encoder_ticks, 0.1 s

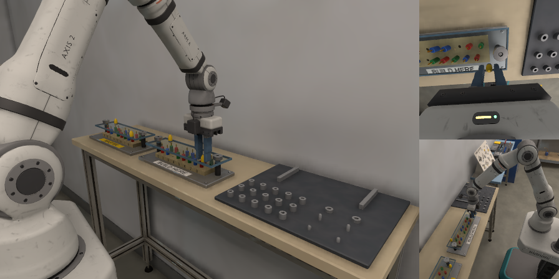R joints -17 25 112 0 43 8, 520 142 75, 0 0 -100, 15 -99 0, 22. Torso joints 507. Base. Camera 48 -515 373, 58 76 -29, 80 -61 -1
1853,2330,3328,2047,2532,2144,22,507,0,0,2048

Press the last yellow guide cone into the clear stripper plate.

1854,2309,3320,2047,2562,2143,29,506,0,0,2048
